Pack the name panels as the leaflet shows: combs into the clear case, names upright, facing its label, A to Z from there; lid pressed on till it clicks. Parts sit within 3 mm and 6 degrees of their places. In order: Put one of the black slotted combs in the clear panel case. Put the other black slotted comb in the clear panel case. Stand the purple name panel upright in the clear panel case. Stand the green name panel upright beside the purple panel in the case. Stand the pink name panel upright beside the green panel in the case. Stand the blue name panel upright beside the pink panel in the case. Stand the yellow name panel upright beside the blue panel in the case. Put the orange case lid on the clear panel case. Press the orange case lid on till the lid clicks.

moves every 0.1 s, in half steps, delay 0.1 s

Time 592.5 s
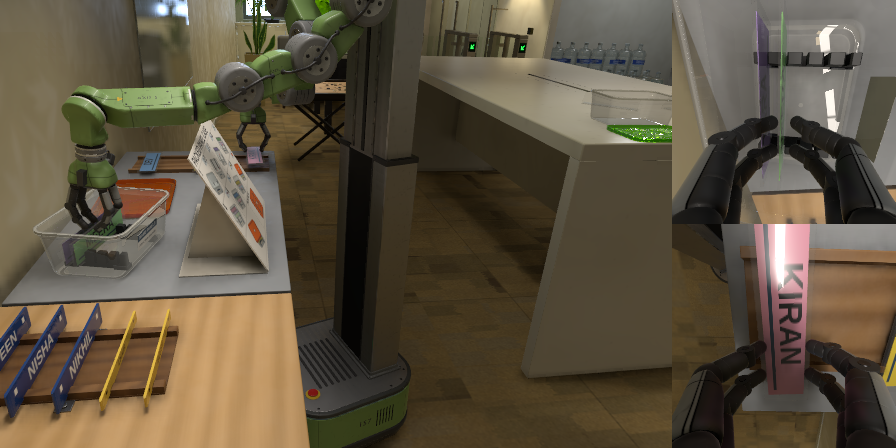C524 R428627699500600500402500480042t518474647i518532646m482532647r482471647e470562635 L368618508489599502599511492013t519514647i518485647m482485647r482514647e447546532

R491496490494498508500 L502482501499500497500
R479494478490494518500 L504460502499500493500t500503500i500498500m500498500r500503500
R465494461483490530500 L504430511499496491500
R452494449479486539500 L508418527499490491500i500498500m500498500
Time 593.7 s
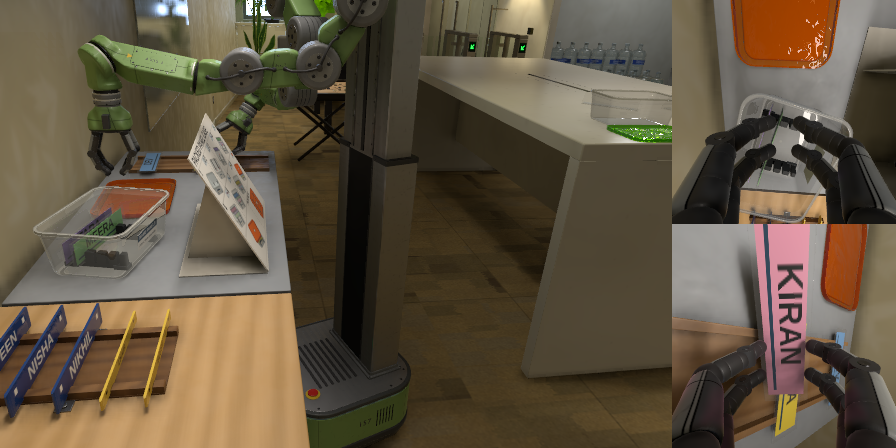C524 R402622669443571459433431474042t518474647i518532646m482532647r482471647e473563628 L370596547500600498597501525018t519517647i518483647m482483647r482517647e448539553

R458480430478488547500 L522482616501478498500e510494552
R463480430476488546500 L524482615501478498500e508490551
R465478429476488546500 L527482614503478499500e512488549
R467476429478490547500 L530484613502478501500e515488550
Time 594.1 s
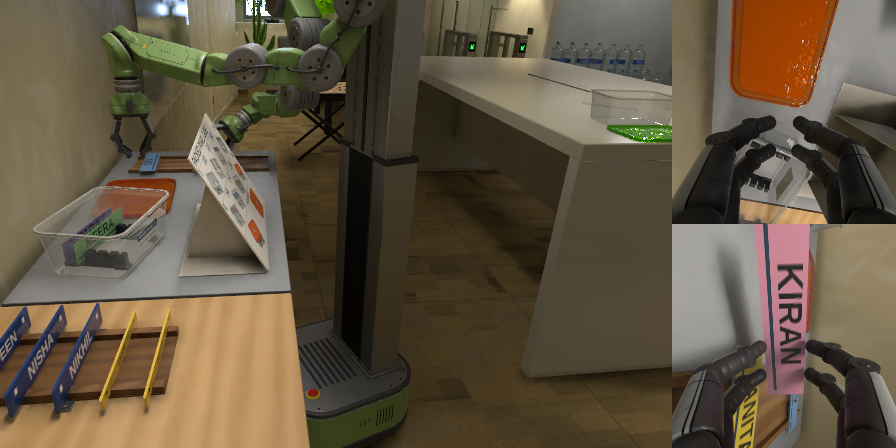C524 R392617655429543444460410482042t518474647i518532646m482532647r482471647e475565628 L374593571501600498592500540018t519517647i518483647m482483647r482517647e450537564

R470474428478490547500 L534488613502478501500e516488548
R473472432476490546500e506512507 L539490611502478501500e516492548
R481476444480492537500e503516519 L542494610502480501500e519494547
R489482460486494529500e502514516 L545502609502480501500e521496546
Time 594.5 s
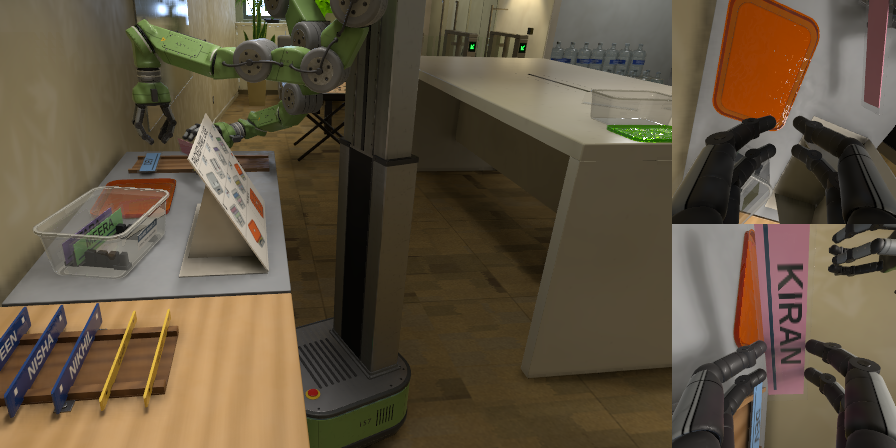C524 R386611640425510435491401496042t518474647i518532646m482532647r482471647e477568630 L380590594500600499584501554018t519517647i518483647m482483647r482517647e454536574

R496490479493496517500e500510511 L553512605502480501500e525500543
R499494491e499504506 L553516599502480501500e526504542
Re499502502 L547518579503484499500e521506533
L537516555503488499500e515506522
